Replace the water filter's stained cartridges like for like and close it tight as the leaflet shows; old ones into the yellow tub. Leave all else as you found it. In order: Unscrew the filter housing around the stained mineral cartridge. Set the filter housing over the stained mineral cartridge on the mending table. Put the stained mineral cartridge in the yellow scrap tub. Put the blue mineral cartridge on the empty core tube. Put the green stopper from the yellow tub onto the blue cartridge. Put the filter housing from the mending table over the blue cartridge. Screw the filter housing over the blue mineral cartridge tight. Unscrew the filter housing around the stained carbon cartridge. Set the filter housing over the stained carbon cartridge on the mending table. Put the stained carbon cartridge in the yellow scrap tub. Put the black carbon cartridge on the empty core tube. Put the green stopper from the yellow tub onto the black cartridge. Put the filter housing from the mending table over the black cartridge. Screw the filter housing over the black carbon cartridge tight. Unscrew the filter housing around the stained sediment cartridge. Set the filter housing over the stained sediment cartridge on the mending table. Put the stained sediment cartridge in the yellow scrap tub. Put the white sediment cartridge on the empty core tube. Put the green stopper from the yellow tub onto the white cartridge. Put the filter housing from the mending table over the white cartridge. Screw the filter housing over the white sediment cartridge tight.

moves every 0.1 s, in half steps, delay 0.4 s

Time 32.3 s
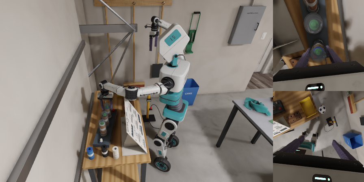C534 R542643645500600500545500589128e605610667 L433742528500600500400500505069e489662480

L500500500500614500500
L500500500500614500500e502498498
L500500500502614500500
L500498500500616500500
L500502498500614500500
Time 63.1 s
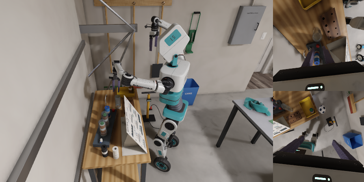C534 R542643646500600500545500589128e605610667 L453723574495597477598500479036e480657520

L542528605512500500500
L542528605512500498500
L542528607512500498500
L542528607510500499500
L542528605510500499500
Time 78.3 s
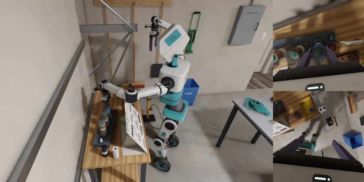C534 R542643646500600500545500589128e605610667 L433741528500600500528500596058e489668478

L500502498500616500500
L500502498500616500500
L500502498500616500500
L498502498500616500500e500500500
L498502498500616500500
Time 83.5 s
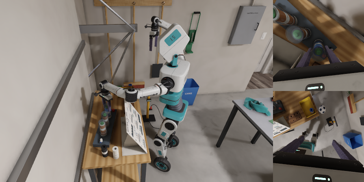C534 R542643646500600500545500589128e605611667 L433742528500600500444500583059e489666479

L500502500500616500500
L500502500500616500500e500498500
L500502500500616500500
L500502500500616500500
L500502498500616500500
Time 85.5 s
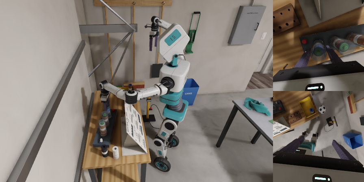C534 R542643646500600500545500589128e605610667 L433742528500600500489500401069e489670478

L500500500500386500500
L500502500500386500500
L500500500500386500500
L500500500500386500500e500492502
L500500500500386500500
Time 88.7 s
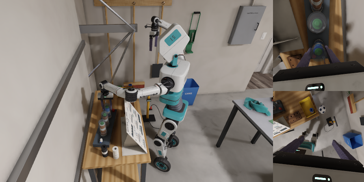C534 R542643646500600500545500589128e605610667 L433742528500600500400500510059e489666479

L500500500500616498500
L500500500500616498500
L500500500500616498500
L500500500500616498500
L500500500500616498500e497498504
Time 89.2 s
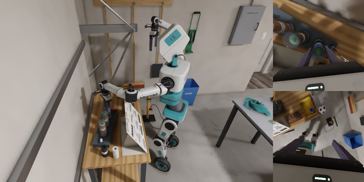C534 R542643646500600500545500589128e605611667 L433743528500600500463500593059e489667479

L500500500500616498500
L500500500500616498500
L500500500500616498500
L500500500498616498500
L500500498498616498500e497494506
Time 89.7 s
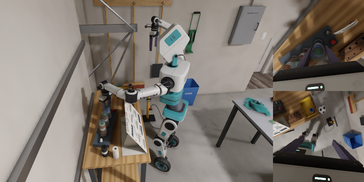C534 R542643646500600500545500589128e605610667 L433743528499600500566500575059e489668478

L500500498498616500500
L500500498498614500500
L500500500498614500500
L500500500498616500500
L500500500498618500500
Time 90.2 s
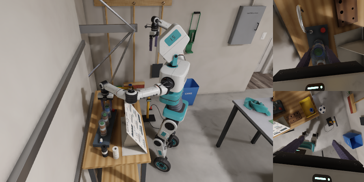C534 R542643646500600500545500589128e605611667 L433743528500600501597501475059e489669478

L498500498498616500500e497498504
L498500498500608500510
L498500500500570500500
L498500500500528500500
hold
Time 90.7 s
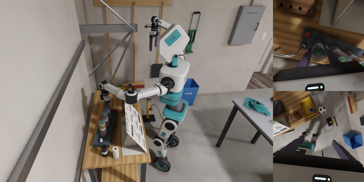C534 R542643645500600500545500589128e605610667 L433743528500600501522501402059e489670478

L502500500498492500500
L502500500498452500500
L500500500500410500500
L500500500500390500500e500492502
L500500500500386500500
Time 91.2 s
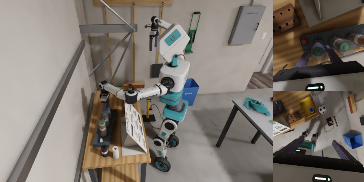C534 R542643645500600500545500589128e605610667 L433743528500600500492500400069e489670478

L500498500500386502500
L500500500500384500500
L500500500500384500500
L500500500500386500500
L500500500500386500500e502494498
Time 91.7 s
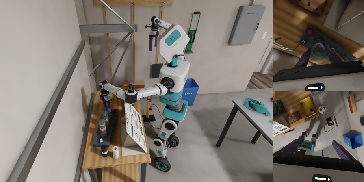C534 R542643646500600500545500589128e604611667 L433743528500600500578500438069e489669478

L500500500500386500500
L500500500500386500500
L500502500500386500500
L500500500500386500500e502494498
L500498500500386500500
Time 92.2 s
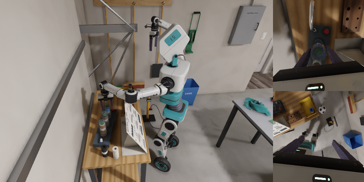C534 R542643645500600500545500589128e605610667 L433743528500600500591500541069e489668479

L500498500498386500500
L500502500498386500500
L500502500500386502500
L500500500500386502500e502492498
L500500500500386500500
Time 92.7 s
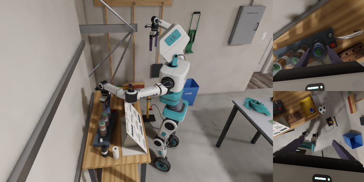C534 R542643646500600500545500589128e605610667 L433743528500600500507500600069e489668479

L500498502500386500500
L500500500500386500500
L500500498500392500479
L500500498500424500500e497494504
L500500500500460500500
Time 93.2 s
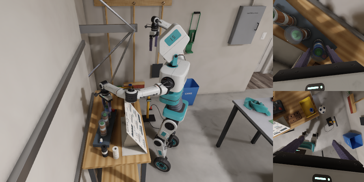C534 R542643646500600500545500589128e605610667 L433743528500600500415500552069e489667479

L500500502500484500500
hold
L500500500
hold
hold
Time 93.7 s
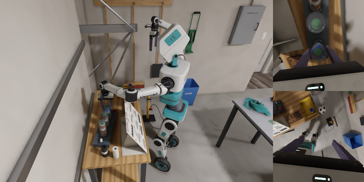C534 R542643646500600500545500589128e605610667 L433743528500600500400500495058e489666479

hold
L500500500500546500500
L500500500500590500500
L500500500500606500500
L500500500500608500500
L500500500500608500500e500500500
L500500500500606500500
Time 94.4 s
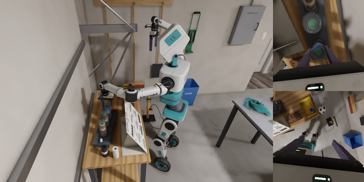C534 R542643645500600500545500589128e605610667 L433743528500600500404500528058e489667479

L500500500500606500500
L500500500500608500500
L500500500500608500500e500498500
L500500500500608500500
L500500500500608500500
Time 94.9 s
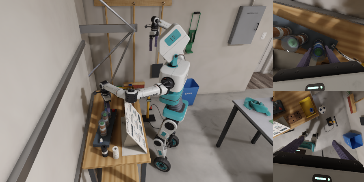C534 R542643646500600500545500589128e605610667 L433743528500600500474500596058e489668478

L500500498500608500500
L500500498500606500500
L500500498500606500500
L500500498500608500500e497496504
L500500498500608500500
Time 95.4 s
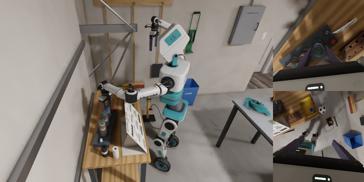C534 R542643646500600500545500589128e605610668 L433743528500600500569500572058e489669478

L500500498500608500500
L500500498500608500500
L498500498500606500500
L498500498500604500500
L498500498500588500500e500498500
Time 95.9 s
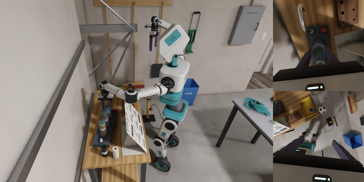C534 R542643646500600500545500589128e605611667 L433743528500600500598500479058e489669478

L498500500500566500500
L498500500500546500500
L498500500500532500500
L498500498500524500500
L498500498500522500500
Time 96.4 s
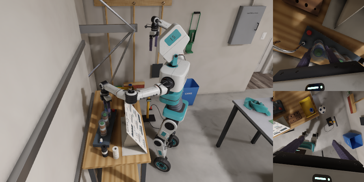C534 R542643646500600500545500589128e605610667 L433743528500600500549500413058e489669478

L500500500500500500500
hold
hold
hold
hold
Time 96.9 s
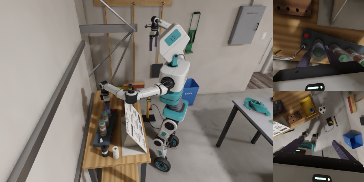C534 R542643646500600500545500589128e605610667 L433743528500600500536500407058e489670478

L500500500500508500500
L500500500500516500524
L500500500500518500500
hold
L500500500500510500500
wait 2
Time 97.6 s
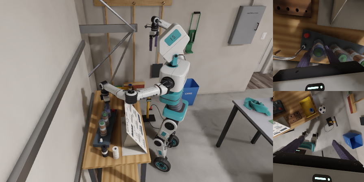C534 R542643646500600500545500589128e605610667 L433743528500600500533500406060e489670478

hold
hold
L500476500
L500448500
L500422500
L501410494
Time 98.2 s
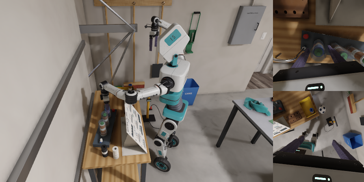C534 R542643646500600500545500589128e605610667 L433743528500600500527500404082e489670478

L500426470500508500500
L498456441498518500500
L496492415498526498500
L495518404500530498500
L495524419500524500500
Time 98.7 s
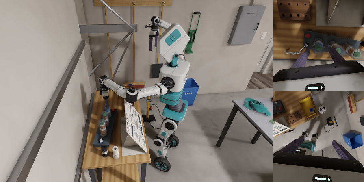C534 R542643646500600500545500589128e605610667 L433726527500600500526501403082e490665477

L498516443500516500500
L498508471498508500500
L499502492
L500500500
hold
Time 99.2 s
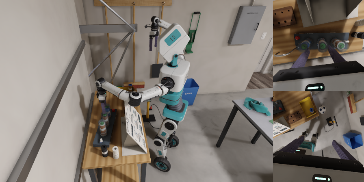C534 R542642645500600500545500589128e605610667 L432726505500600500504500400082e497668468

hold
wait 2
L500526500502502500500e505502495
L500554500e507506493
L502570498500502500500
L500570498500502502465
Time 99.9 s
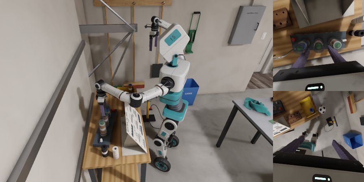C534 R542643646500600500545500589128e605610667 L431727503500600500502500400082e497668468

L500550500
L500526500
hold
hold
hold
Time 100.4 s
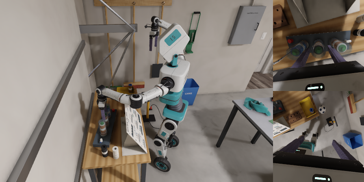C534 R542643646500600500545500589128e605610667 L432742503500600500500500400081e498671467

L500504500500450500500
L500504500500402500500
L500504500500382500500
L500504500500380500500
L500504500500382500500e500498500
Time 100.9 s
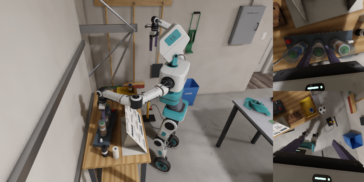C534 R542643646500600500545500589128e605610667 L432743503500600500504500400059e497671467

L500504500500384500500
L500504500500384500500
L500504500500382500500
L500504500500382500500e502494500
L500504500500382500500
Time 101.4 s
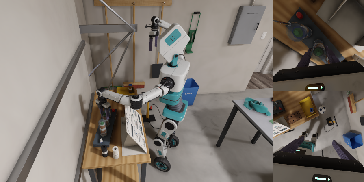C534 R542642646500600500545500589128e605610668 L432743503500600500590500457059e497671467

L500504500500382500500
L500504500500382500500
L500504500500384500500
L500504500500384500500
L500504500498382500500e500494502
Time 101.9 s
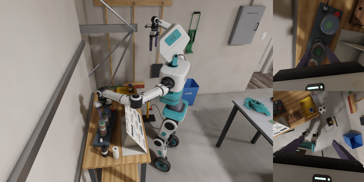C534 R542643646500600500545500589128e605610667 L432743503500600500579500561059e497671467

L500504500498382500500
L500504500498382500500
L500504500498382500500
L500504500500384500500
L500504500500384500500
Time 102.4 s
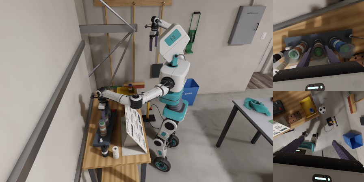C534 R542642645500600500545500589128e605610667 L432743503500600500482500598059e497670467

L500504500500382500500e498496502
L500504500500390500510
L500504500500428500500
L500506500500470498500
hold
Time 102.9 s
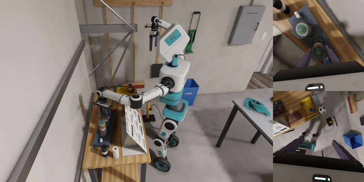C534 R542643646500600500545500589128e605610667 L432743503500600500404500528059e497671467

L500500500500506500500
L500498500500548502500
L500498500500592500500
L500500500500610500500
L500500500500614500500e502492500
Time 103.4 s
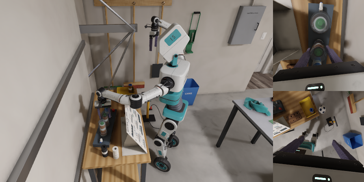C534 R542643646500600500545500589128e605610667 L432743503501600500401501485069e497671467

L500500500500614500500
L500498500500614500500
L500500500500614500500
L500500500500614500500
L500502498500614500500
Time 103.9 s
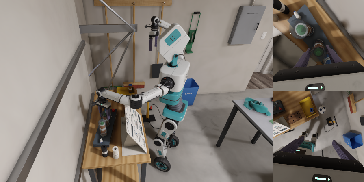C534 R542643646500600500545500589128e605610667 L432743503500600500426500568069e497670467

L500500500500614500500
L500500500500614500500
L500500500500614498500e502494500
L500500500500614498500
L498500502502614500500
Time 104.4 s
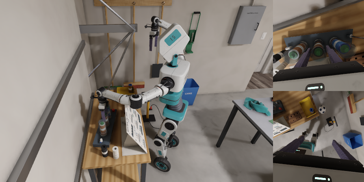C534 R542643646500600500545500589128e605610667 L432743503500600499525501597069e497671467

L500500500500614500500
L500500498500614500500
L500500500500616500500
L500500500500614500500e500498500
L500500500500614500500
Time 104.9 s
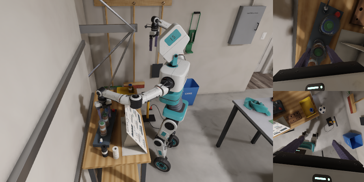C534 R542643646500600500545500589128e605610667 L431743503500600500597500523069e497671467

L500500500500614500500
L500502500500614498500
L500500500500608500479
L500500500500576500500
L500500500500540500500e500492502
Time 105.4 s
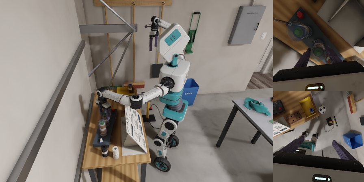C534 R542643646500600500545500589128e605610668 L432743503499600500565501424069e498672466

L500500502500516500500
hold
hold
hold
hold
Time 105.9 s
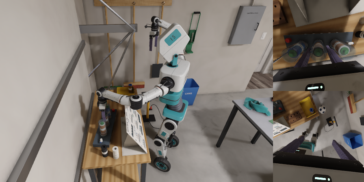C534 R542643646500600500545500589128e605610667 L432743503500600501501501400060e497671467

L500498500500450500500
L500498500500402500500
L500498500500386500500
L500498500500384500500
L500498500500384500500
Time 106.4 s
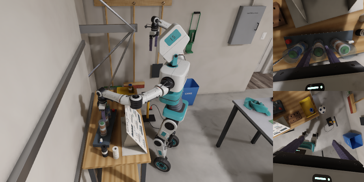C534 R542643645500600500545500589128e605610667 L432743503500600500515501401059e497671467

L500498500498384500500
L500498500498384500500e497494504
L500498500500384500500
L500498500500384500500
L500498500500384500500
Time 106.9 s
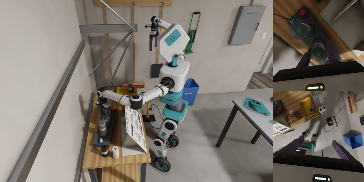C534 R542643645500600500545500589128e605610667 L432743503499600500595501468059e498672467

L500498500500384500500e495496503
L500498500500384500500
L500498500500384500500
L500498500500384500500
L500498500500384500500e497492504
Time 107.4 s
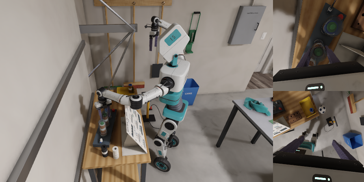C534 R542642645500600500545500589128e605610668 L432743503500600500571500570059e497671467

L500498500500384500500
L500498500500384500500
L500498500500384500500
L500498500500384500500
L500498500500384500500
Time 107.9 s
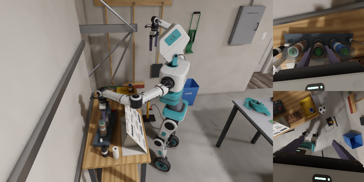C534 R542643646500600500545500589128e605610667 L432743503500600500470500595059e497670467

L500498500500384500500
L500498500500392500510e502492500
L500498500500430500500
L500498500500472500500
hold
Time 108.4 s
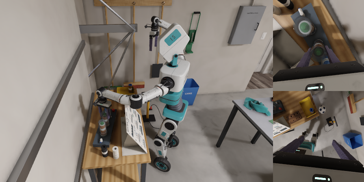C534 R542643645500600500545500589128e605610667 L432743503500600500401500516059e497671467

L500500500500508500500
L500500500500548500500
L500502500500592500500
L502502500500610500500
L500500500500614500500
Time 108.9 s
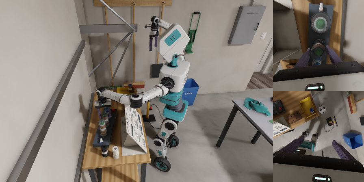C534 R542642645500600500545500589128e605610667 L432742503500600500401500487069e497670467

L500500500500614500500
L500500500500614500500
L500500498500614500500e500496500
L500500498500614500500
L500500500500614500500
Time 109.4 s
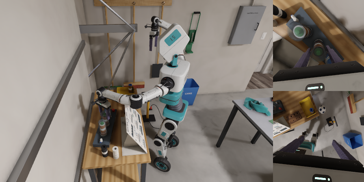C534 R542643646500600500545500589128e605610667 L432743503500600500434500575069e497671467

L500500500500616500500
L500500500500616500500
L500500500500614500500e500498500
L500500500500614500500
L500500502500614500500
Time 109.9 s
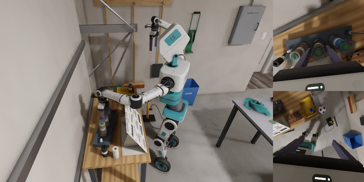C534 R542643646500600500545500589128e605610667 L432743503500600500536500593069e497671467

L500500500500614498500
L500500500500614498500
L500500502500614500500e502494500
L500500500500614500500
L500498500500614500500
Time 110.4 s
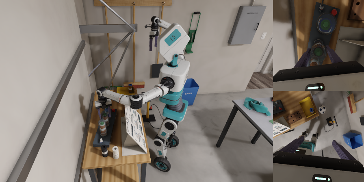C534 R542643646500600500545500589128e605610668 L432743503500600500599500512069e497671467

L500500498500614500500
L500502498500614500500
L500500500500608500479
L500500500500576498500
L500500502500540500500
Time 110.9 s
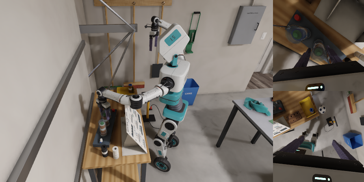C534 R542643646500600500545500589128e605610667 L432743503499600500557500418069e498671466

L500500502500516500500
hold
hold
hold
hold
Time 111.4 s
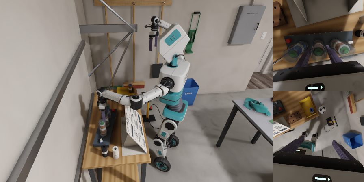C534 R542643646500600500545500589128e605610667 L432743503500600500500500400058e498672466

L500498500500450500500e498494502
L500498500500402500500
L500498500500386500500
L500498500500384500500
L500498500500384500500e500492502
L500498500500384500500
L500498500500384500500
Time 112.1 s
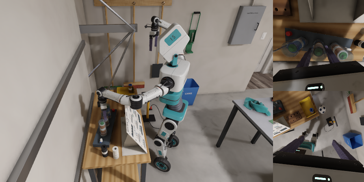C534 R542643646500600500545500589128e605610668 L432743503500600500545500411058e498672467

L500498500500384500500
L500498500500384500500
L500498500500384500500
L500498500500384500500
L500498500500384500500e498496502
